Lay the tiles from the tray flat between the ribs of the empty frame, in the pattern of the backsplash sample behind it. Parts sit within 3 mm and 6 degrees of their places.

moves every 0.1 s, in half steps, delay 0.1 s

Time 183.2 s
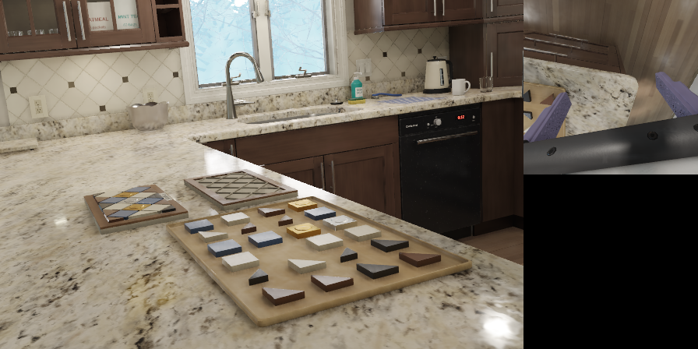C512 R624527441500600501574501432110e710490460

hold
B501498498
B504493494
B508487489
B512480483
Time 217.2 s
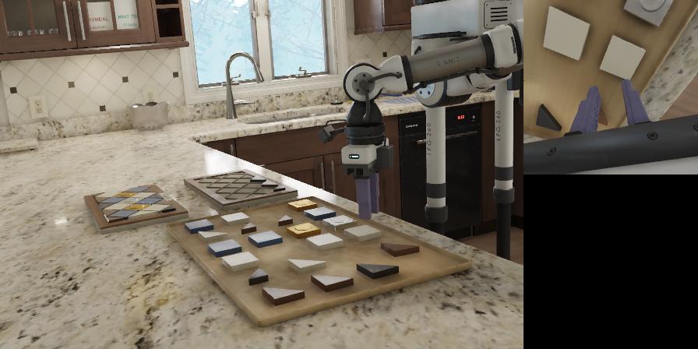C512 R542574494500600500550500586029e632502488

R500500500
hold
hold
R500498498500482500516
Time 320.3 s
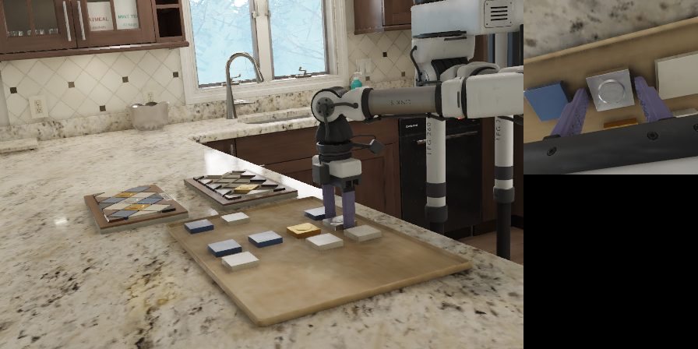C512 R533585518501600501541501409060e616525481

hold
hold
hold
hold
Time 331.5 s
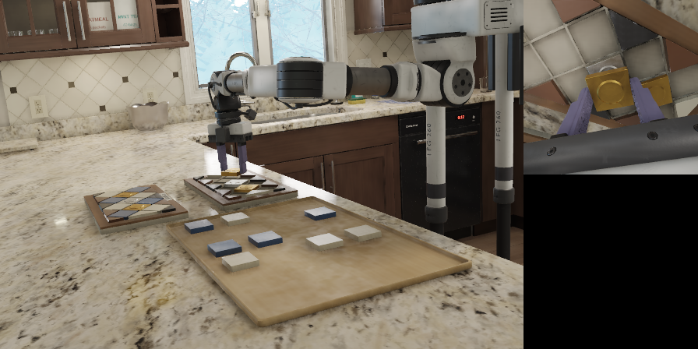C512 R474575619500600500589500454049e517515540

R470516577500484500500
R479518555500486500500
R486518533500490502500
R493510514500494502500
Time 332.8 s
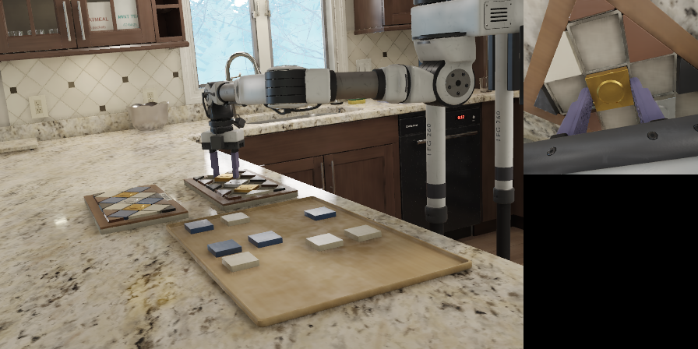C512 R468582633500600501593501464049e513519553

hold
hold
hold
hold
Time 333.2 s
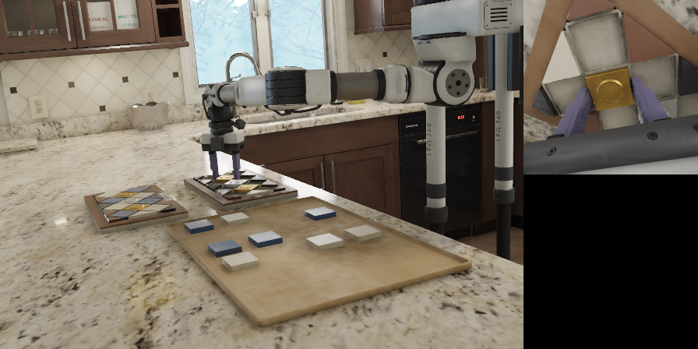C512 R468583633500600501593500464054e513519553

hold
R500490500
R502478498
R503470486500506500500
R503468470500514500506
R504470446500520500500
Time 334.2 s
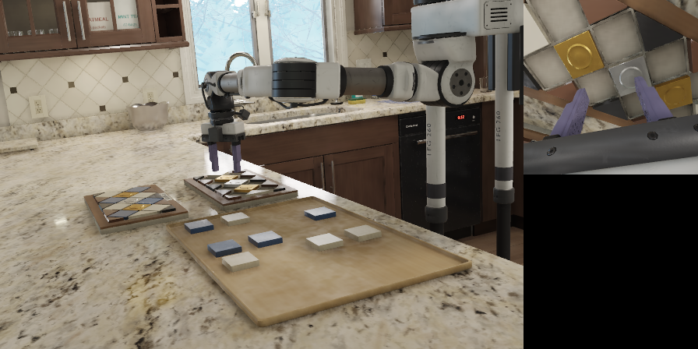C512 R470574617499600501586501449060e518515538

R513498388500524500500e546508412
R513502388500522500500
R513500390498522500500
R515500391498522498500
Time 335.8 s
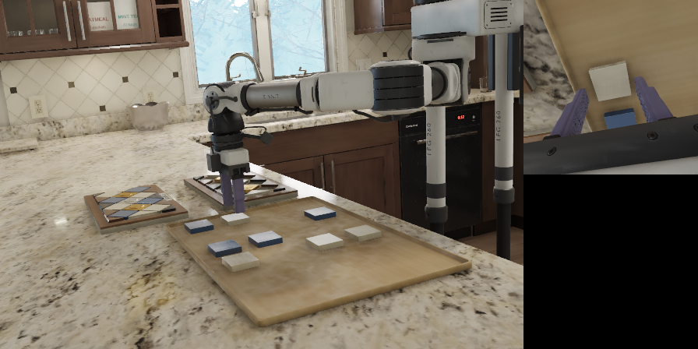C512 R480579538500600501541501409060e558519491

hold
R500502502
R500510500
R500518500e500516498
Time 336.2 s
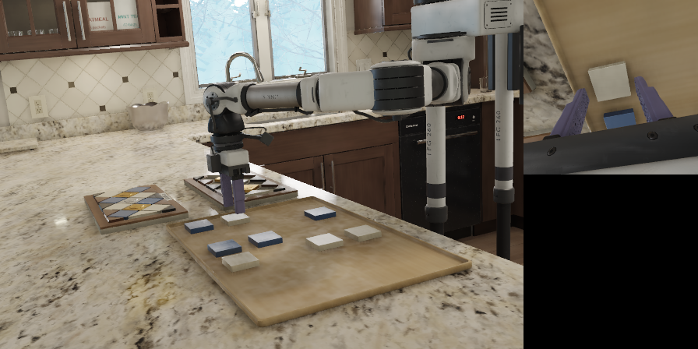C512 R480580538500600501541501409060e558520491

R500518500
R500514500
R500512500
R500508500
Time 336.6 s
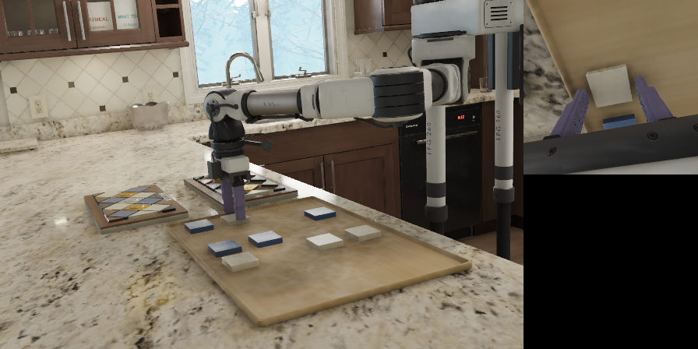C512 R480583538500600501541501409060e558522491

hold
hold
R500500500500500500483
hold
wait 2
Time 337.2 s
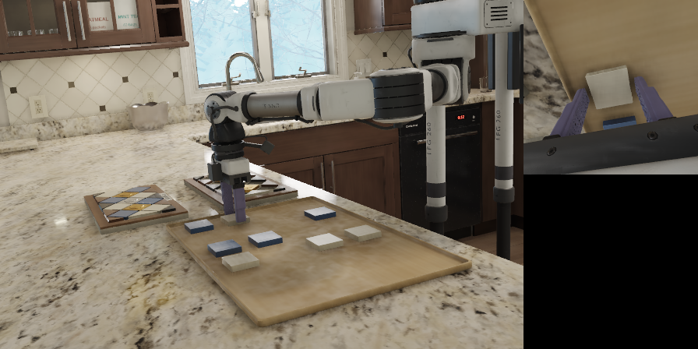C512 R480584538500600501541501409059e558522491

hold
hold
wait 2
R500488500
R502476502
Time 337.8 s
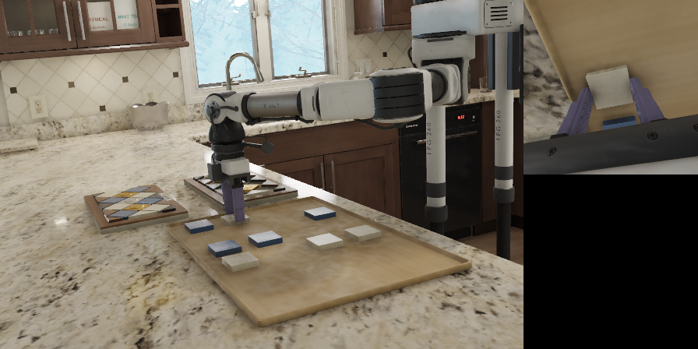C512 R480583538500600501541501409049e558522491

R505466514500490500500
R509464528500480500500
R514470551500472500500
R519476571500468500500
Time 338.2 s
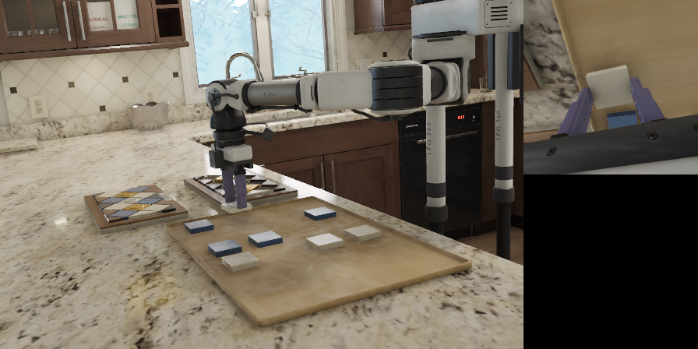C512 R482576544500600501553501415049e557518492

R526486589500466500500
R530492597500466500500
R531496602502466500500
R529498603502466500500
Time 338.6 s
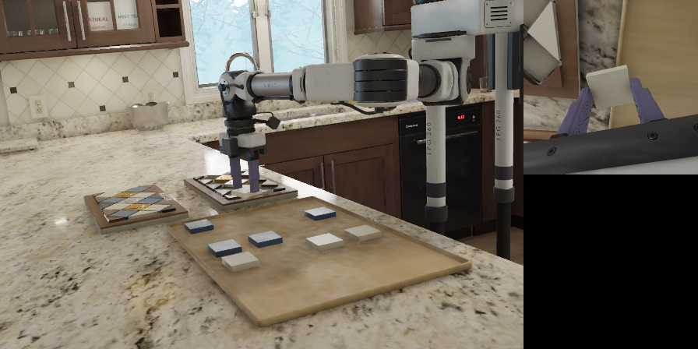C512 R488574564500600500572500430049e549516497

R529502603502466500500
R529506601500466498500
R528510591500466498500
R523514577500466500500
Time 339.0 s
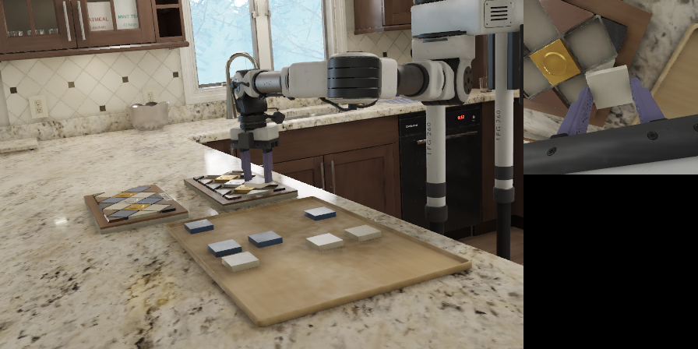C512 R493575583501600500585500448049e542514503

R516514553502472500500
R511514533502480500500
R505508516500488500500
R502504506500496500500
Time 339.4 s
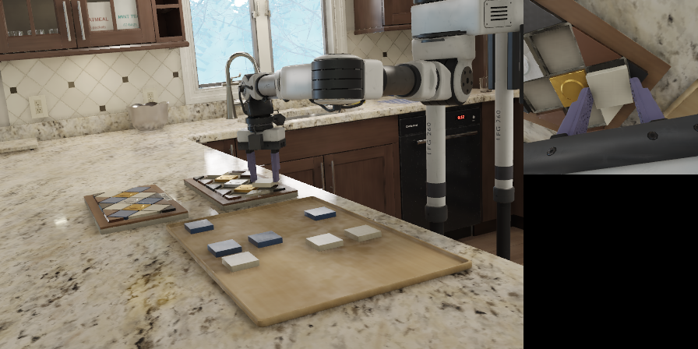C512 R497578593501600501594500465049e534515510

hold
hold
R500506498
R500512498
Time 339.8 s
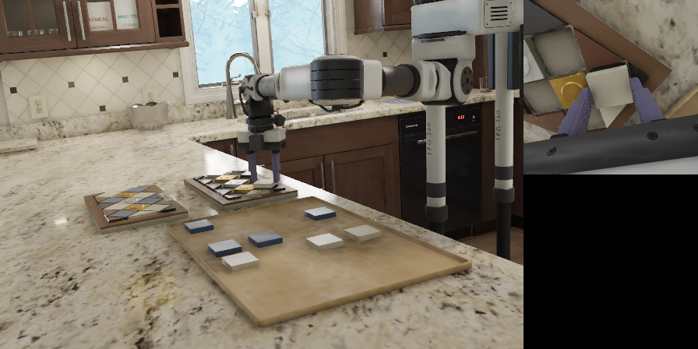C512 R496579593501600501594500465049e535515510

R500514500
R500510500
R500508500
R500506500500500500510
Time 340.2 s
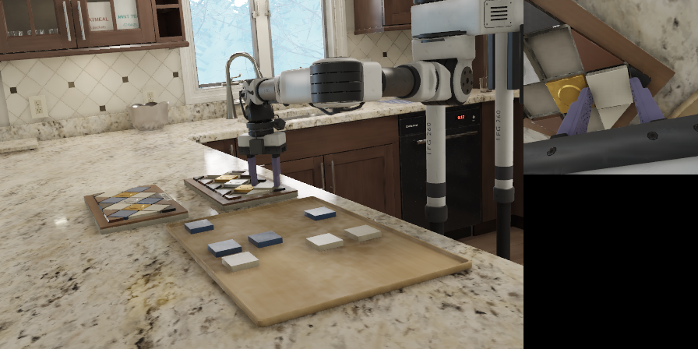C512 R496581593501600501594500465049e534516510

R500504500500500500505
hold
hold
hold
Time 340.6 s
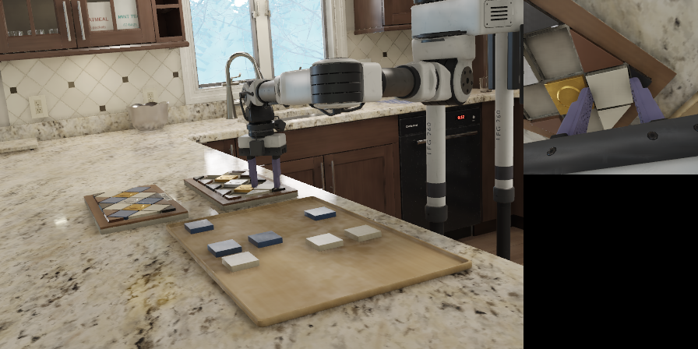C512 R496582593501600501594500465054e534517510

hold
R500500500
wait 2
R500492500
R500482498
R505474488500492500500
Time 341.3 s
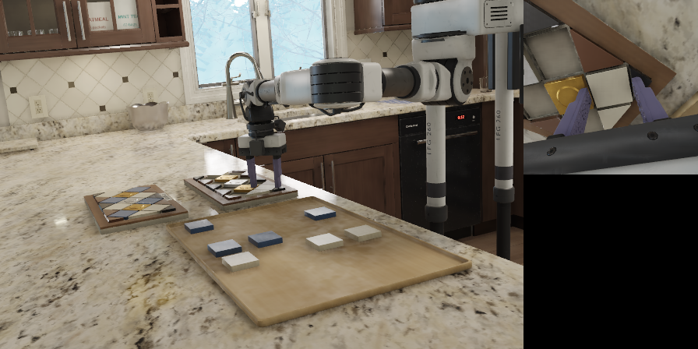C512 R496580593501600501594500465054e535516510

R513474475500482500506
R522476457500474500500
R531482439500472500500
R538488424500472500500
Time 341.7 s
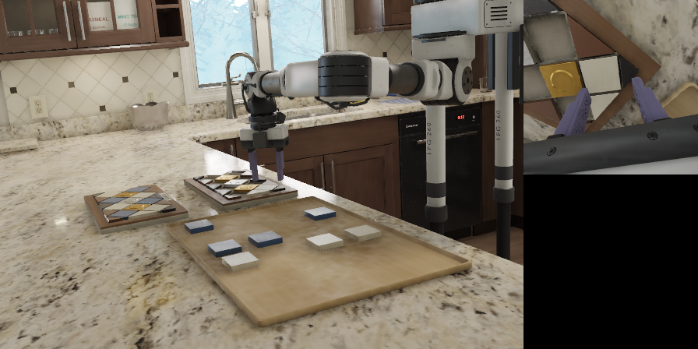C512 R499576588500600501597500475054e539513506

R544494416500472500500
R546498412500470500500
R544500412500470500500
R544500412498470500500e596504452
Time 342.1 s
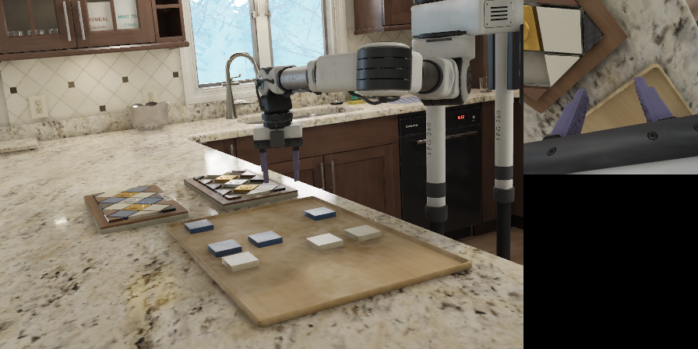C512 R509574568500600501600500499060e561511490

R544500412498472498500
R544504410500472498500
R544506412500470500500
R542514422500470500500
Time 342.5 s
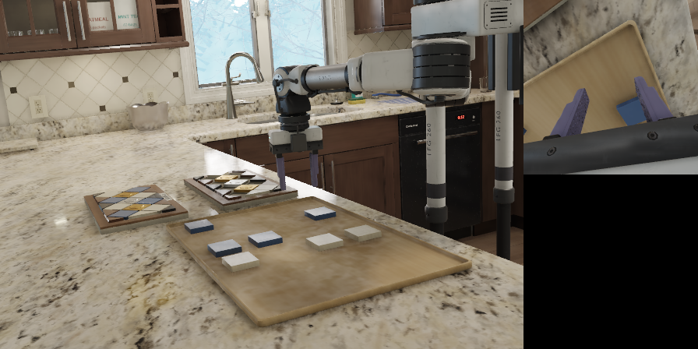C512 R517574552500600501598500518060e578512484

R535520436498472498500
R524522455498478498500
R513518471500482500500
R507510486500490500500
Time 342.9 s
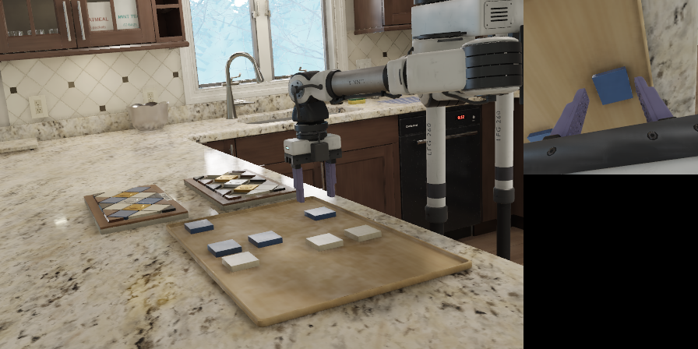C512 R524578538500600500593499537060e594514481

R502504496
hold
hold
R500508500
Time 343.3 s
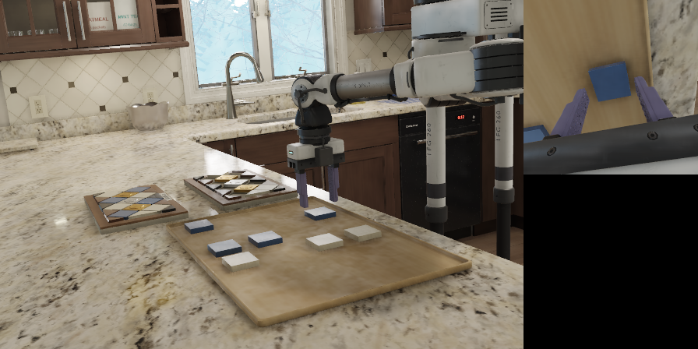C512 R525580536500600501591499541060e597514481

R500518500
R500520500
R500516500
R500510500
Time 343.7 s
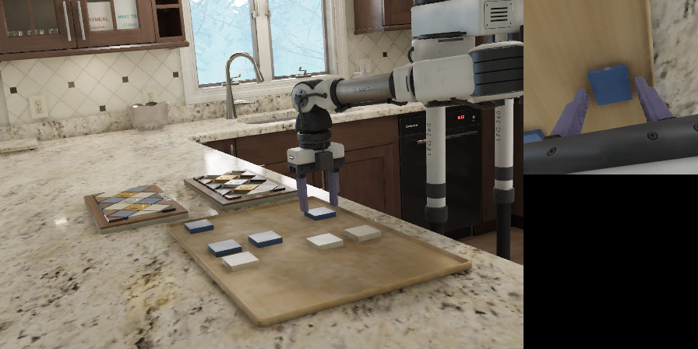C512 R525582536500600501591499541060e596516481

R500508500
hold
hold
R500500500500500500483
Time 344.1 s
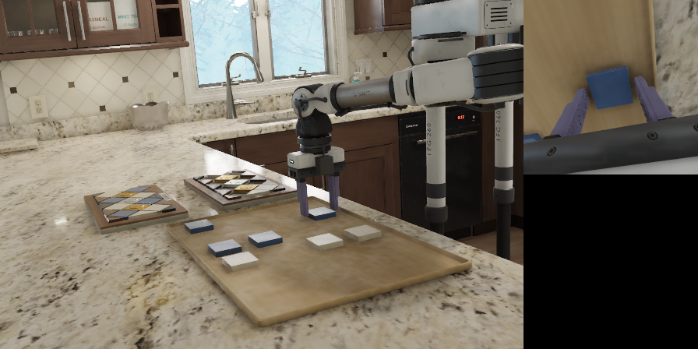C512 R525584536500600501591499541060e596516480

hold
hold
hold
hold
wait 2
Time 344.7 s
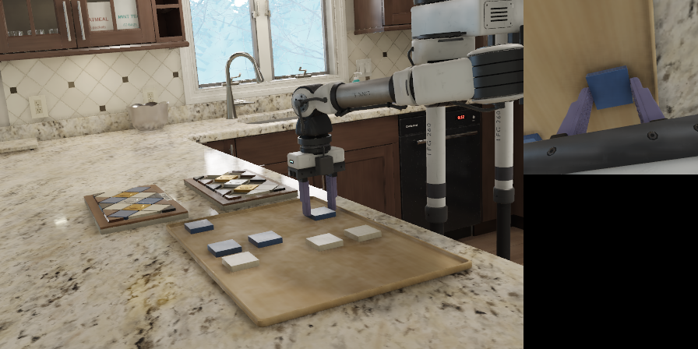C512 R525584536500600501591499541049e596516480

hold
R500488500
R500476502500498500500
R493466514500492500500
R487464527500484500500
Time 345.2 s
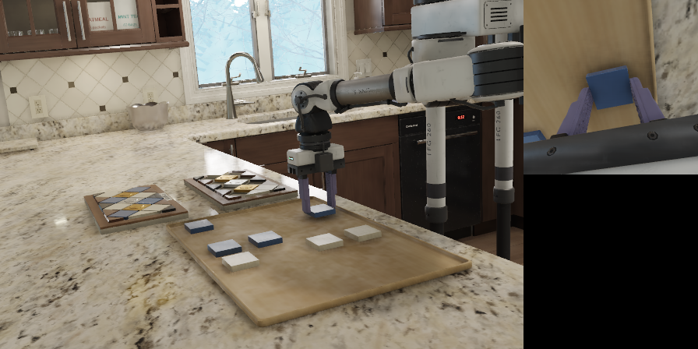C512 R525582536500600501591499541049e596515481

R476468549500478500500
R465478568500476500500
R456486586500476500500
R452492594500474500500
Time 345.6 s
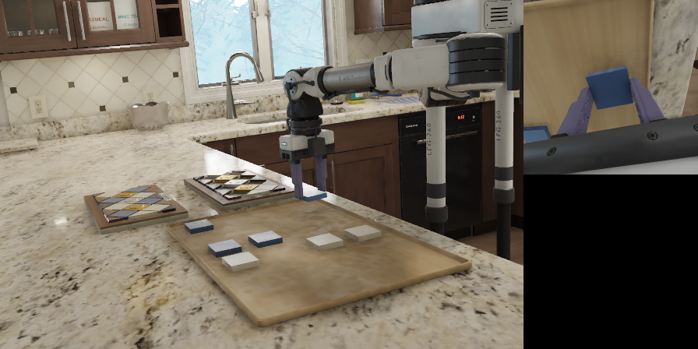C512 R519575548501600500583499556049e579510484

R451498600500474500500
R451500600502474502500
R451500600502474502500
R449500598500474500500e399502561
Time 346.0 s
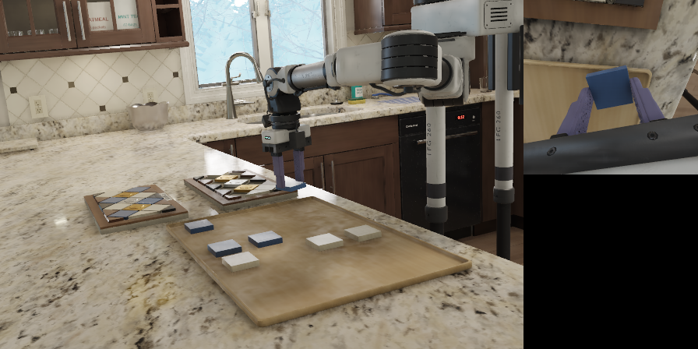C512 R509574569501600500571499571049e555508495

R449500600500476500500
R451500600500476500500
R451502598500474502500
R452504596500474502500
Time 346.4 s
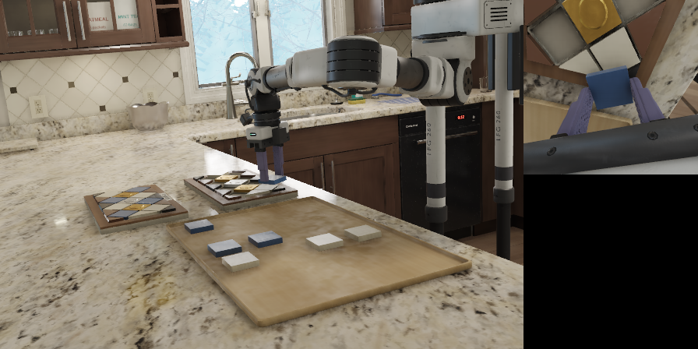C512 R498575590501600500557499582049e535508511

R456508588500474500500
R463514574502476500500
R474516553502480502500
R485512531500484502500
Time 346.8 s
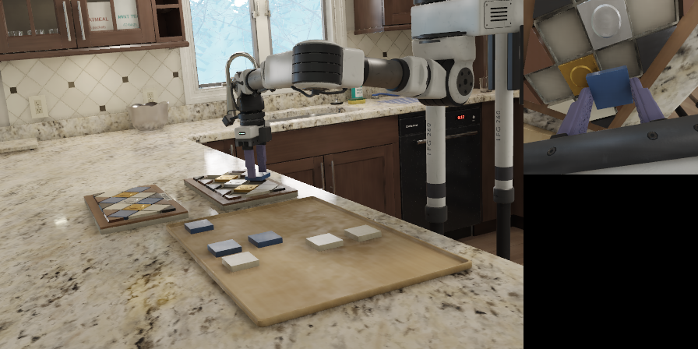C512 R490577608501600500541499591049e525509525

R493506514
hold
hold
hold
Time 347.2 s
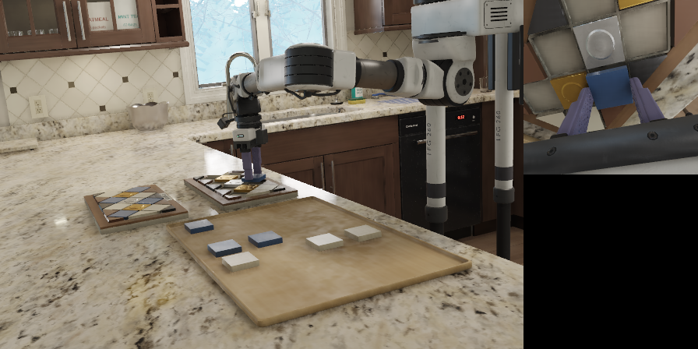C512 R488578610501600500536500593049e523509527

hold
R500506500
R500512500
R500514500
R500512500
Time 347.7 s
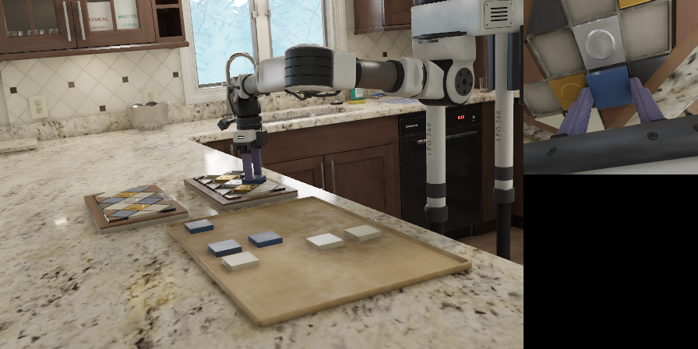C512 R488580610501600500536500593049e523510527

R500508500
R500506500500498500510
R500502500500498500505
hold
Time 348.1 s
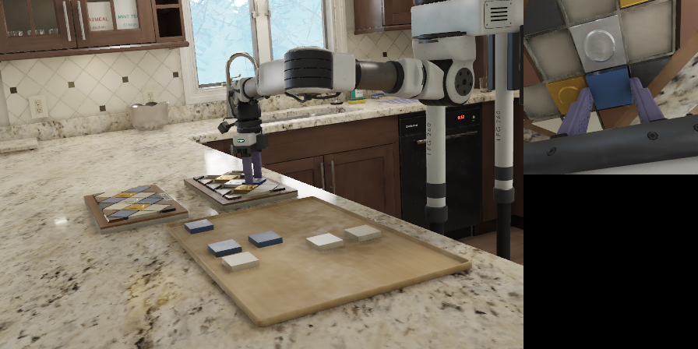C512 R488581610501600500535500594049e523511527

hold
hold
hold
hold
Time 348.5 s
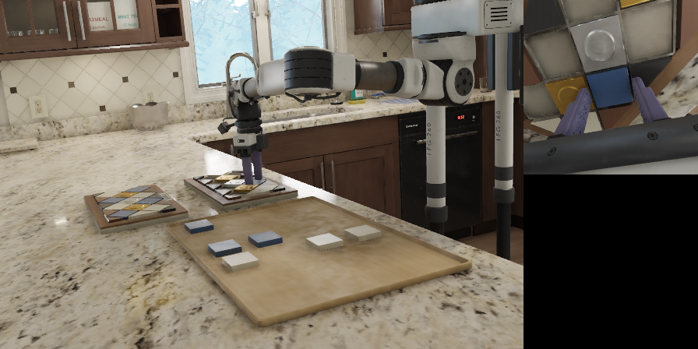C512 R488581610501600500535500594054e523511527

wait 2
R500492500
R502484498
R507476486500496500500
R513474471500488500506
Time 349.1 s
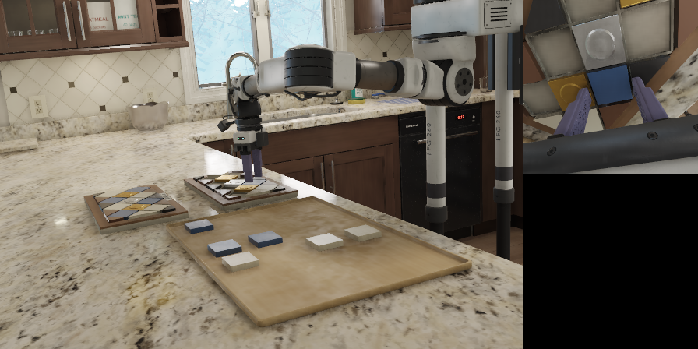C512 R489578609501600500534500594054e524509526

R524476447500484500500
R533484427500482500500
R542490410500482500500
R549494400500482500500
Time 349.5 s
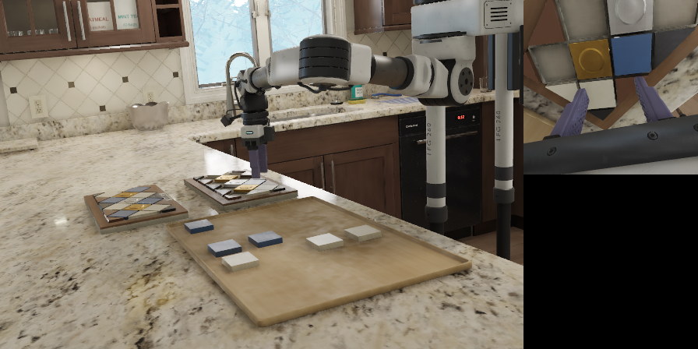C512 R494575598500600500524500597060e530506518

R551496396500480500500
R551500396500480498500e594500418
R549500396500482498500e600504424
R549500396500482500500
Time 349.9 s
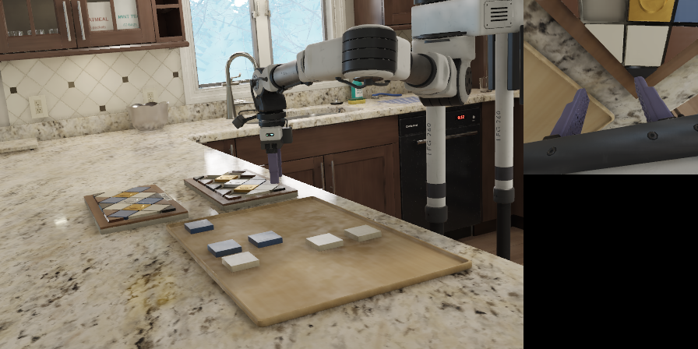C512 R505574576500600501510499600060e548504500

R551500396500482500500
R551500396500482498500
R549500396500480498500
R549500396498480500500
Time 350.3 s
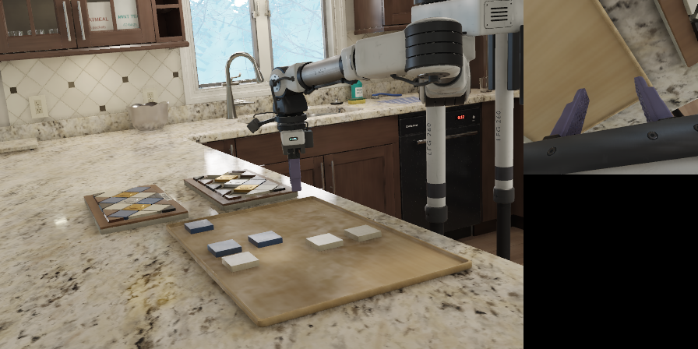C512 R515574554500600501496499600060e572504487

R551500396498482500500
R551500396500482498500
R551500394500480498500e618512493
R551500394500480500500
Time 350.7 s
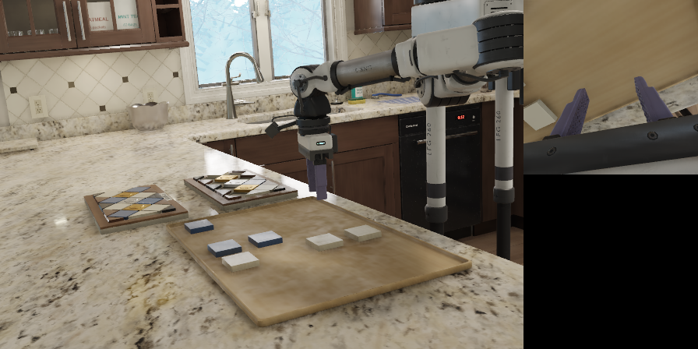C512 R527574529500600501480499598060e605505482

R551504396498482500500
R549508398498482500500
R544514408500482498500
R538518422500482498500
